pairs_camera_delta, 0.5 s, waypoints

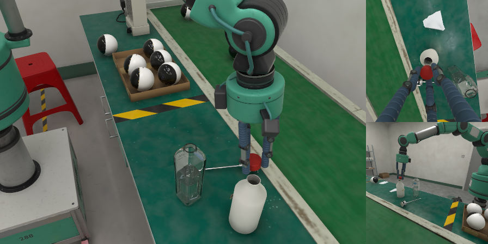R 149 83 646, 12 79 60, -66 52 -55, 35. Camera 689, 1 -75 -66

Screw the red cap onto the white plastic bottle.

position x=-1 y=+29 z=-3 rotation rx=-1.7 ry=+2.1 rz=-2.4 grip=-35
